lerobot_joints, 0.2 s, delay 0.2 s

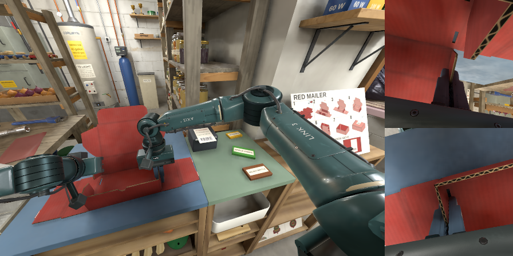R joints 102 16 -107 90 -71 78 -106, 436 -24 16, -13 1 -99, 9 100 0, 3. L joints 102 51 -111 122 -138 63 -97, 530 183 58, 73 -5 -68, 7 100 0, 3. Torso joints 256. Base. Camera 113 -31 407, 81 -29 -51, -34 -94 0
{"right_j1.pos": 102.0, "right_j2.pos": 16.0, "right_j3.pos": -107.2, "right_j4.pos": 89.8, "right_j5.pos": -70.7, "right_j6.pos": 78.4, "right_j7.pos": -106.1, "right_grip.pos": 3, "left_j1.pos": 102.3, "left_j2.pos": 51.3, "left_j3.pos": -110.7, "left_j4.pos": 121.8, "left_j5.pos": -137.8, "left_j6.pos": 62.5, "left_j7.pos": -97.1, "left_grip.pos": 3, "t1.pos": 255.6, "forward.pos": 0.0, "left.pos": 0.0, "turn_left.pos": 0.0}

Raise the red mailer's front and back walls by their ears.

{"right_j1.pos": 101.8, "right_j2.pos": 15.7, "right_j3.pos": -107.7, "right_j4.pos": 90.4, "right_j5.pos": -71.8, "right_j6.pos": 77.2, "right_j7.pos": -104.5, "right_grip.pos": 16, "left_j1.pos": 98.5, "left_j2.pos": 52.5, "left_j3.pos": -112.6, "left_j4.pos": 125.5, "left_j5.pos": -142.5, "left_j6.pos": 62.7, "left_j7.pos": -94.4, "left_grip.pos": 3, "t1.pos": 254.6, "forward.pos": 0.0, "left.pos": 0.0, "turn_left.pos": 0.0}
